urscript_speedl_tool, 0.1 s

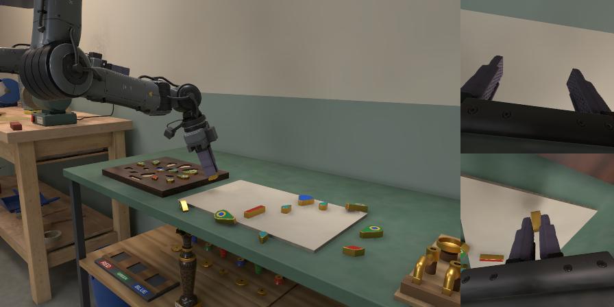R -51 255 945, 33 95 1, 21 -9 97, 13. L -419 -16 1362, 69 17 70, -71 -4 70, 94. Base. Camera 323, 0 21 98, 100 -1 0

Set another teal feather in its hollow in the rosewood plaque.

speedl(in_tool([-0.047, -0.070, 0.002, -0.42, -0.65, 1.63]), a=5) # right
rq_move(255) # right
speedl(in_tool([0.000, 0.000, 0.000, 0.00, 0.00, 0.00]), a=5) # left
rq_move(0) # left
set_base([0.000, 0.000, 0.00])
